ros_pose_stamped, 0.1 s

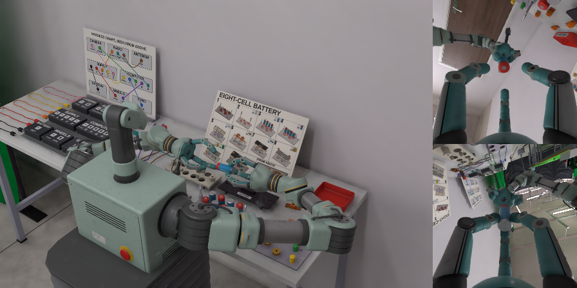R 448 -40 227, -4 100 -7, -69 2 72, 20, tips 0 -18 146, 16 9 146, -15 9 146. L 449 57 226, 0 -100 -4, 52 4 -85, 62, tips 0 42 147, 33 -19 147, -33 -19 147. Base. Camera -717 -860 1263, 67 51 -55, 59 -81 -3
right_pose: {position: {x: 0.4480, y: -0.0396, z: 0.2272}, orientation: {x: -0.287, y: 0.674, z: 0.637, w: 0.240}}
right_gripper: {position: 0.0198}
right_thumb: {thumb_x: 0.0000, thumb_y: -0.0181, thumb_z: 0.1460}
right_index: {index_x: 0.0155, index_y: 0.0089, index_z: 0.1464}
right_middle: {middle_x: -0.0152, middle_y: 0.0091, middle_z: 0.1463}
left_pose: {position: {x: 0.4487, y: 0.0567, z: 0.2260}, orientation: {x: 0.194, y: 0.696, z: -0.666, w: 0.188}}
left_gripper: {position: 0.0624}
left_thumb: {thumb_x: 0.0000, thumb_y: 0.0417, thumb_z: 0.1468}
left_index: {index_x: 0.0332, index_y: -0.0189, index_z: 0.1469}
left_middle: {middle_x: -0.0326, middle_y: -0.0190, middle_z: 0.1469}
base: {forward: 0.0000, left: 0.0000, turn_left: 0.000}

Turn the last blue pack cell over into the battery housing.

right_pose: {position: {x: 0.4455, y: -0.0546, z: 0.2209}, orientation: {x: -0.277, y: 0.756, z: 0.565, w: 0.180}}
right_gripper: {position: 0.0054}
right_thumb: {thumb_x: 0.0000, thumb_y: -0.0024, thumb_z: 0.1382}
right_index: {index_x: -0.0045, index_y: -0.0031, index_z: 0.1344}
right_middle: {middle_x: 0.0048, middle_y: -0.0026, middle_z: 0.1341}
left_pose: {position: {x: 0.4610, y: 0.0941, z: 0.2096}, orientation: {x: 0.267, y: 0.741, z: -0.580, w: 0.207}}
left_gripper: {position: 0.1110}
left_thumb: {thumb_x: 0.0000, thumb_y: 0.0692, thumb_z: 0.1468}
left_index: {index_x: 0.0578, index_y: -0.0335, index_z: 0.1469}
left_middle: {middle_x: -0.0576, middle_y: -0.0330, middle_z: 0.1468}
